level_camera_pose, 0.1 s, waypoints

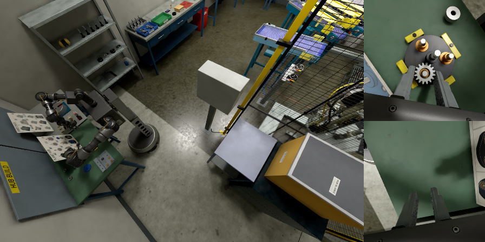R -1383 1270 554, 0 100 0, -65 0 -76, 24. L -1202 1347 327, -5 88 47, 100 1 9, 34. Base. Camera 2245, -8 90 43, 100 9 0
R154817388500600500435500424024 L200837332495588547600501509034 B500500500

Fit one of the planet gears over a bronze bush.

L199838332496588547600500509022
